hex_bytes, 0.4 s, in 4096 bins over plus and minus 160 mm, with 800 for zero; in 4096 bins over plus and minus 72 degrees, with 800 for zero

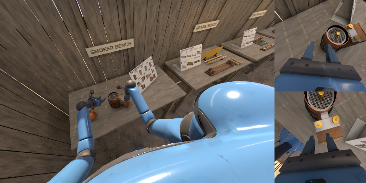R -102 709 474, -25 96 14, 9 -12 99, 39. L -325 711 465, 25 66 71, 93 5 -37, 40. Base. Head -25 52. Camera 904, 0 79 61, 100 0 0

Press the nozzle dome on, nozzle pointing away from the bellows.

4DB7A46EE748A84A0B96A3DB55166E7535DF8E5921800800800800800
